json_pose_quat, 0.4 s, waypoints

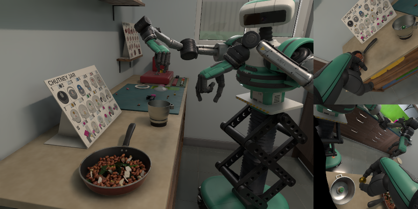R 553 -49 1079, 0 0 -100, -63 78 0, 5, tips 16 32 125, 16 62 126, 7 44 66, -10 42 59, -22 41 54. L 477 273 1033, 0 -1 -100, -90 43 0, 22, tips 15 -21 124, 15 -73 126, 6 -43 74, -10 -40 66, -21 -39 59. Base. Camera 833 916 1244, -25 -92 -32, -97 25 3
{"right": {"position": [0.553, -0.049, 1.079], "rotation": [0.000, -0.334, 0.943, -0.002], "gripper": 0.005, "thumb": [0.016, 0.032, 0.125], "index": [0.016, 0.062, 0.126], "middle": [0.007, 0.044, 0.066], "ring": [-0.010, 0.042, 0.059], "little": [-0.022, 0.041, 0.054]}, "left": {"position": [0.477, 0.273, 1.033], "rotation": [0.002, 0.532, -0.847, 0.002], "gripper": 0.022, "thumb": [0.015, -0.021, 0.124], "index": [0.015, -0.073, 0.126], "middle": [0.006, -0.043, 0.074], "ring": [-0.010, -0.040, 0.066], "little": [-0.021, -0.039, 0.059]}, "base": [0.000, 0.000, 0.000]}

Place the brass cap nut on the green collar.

{"right": {"position": [0.551, -0.050, 1.081], "rotation": [0.001, -0.334, 0.943, -0.002], "gripper": 0.000, "thumb": [0.016, 0.039, 0.123], "index": [0.016, 0.055, 0.124], "little": [-0.021, 0.041, 0.054]}, "left": {"position": [0.475, 0.272, 1.034], "rotation": [0.000, 0.532, -0.847, 0.003], "index": [0.016, -0.073, 0.126], "middle": [0.006, -0.044, 0.074], "little": [-0.021, -0.039, 0.058]}, "base": [0.007, 0.007, -0.031]}
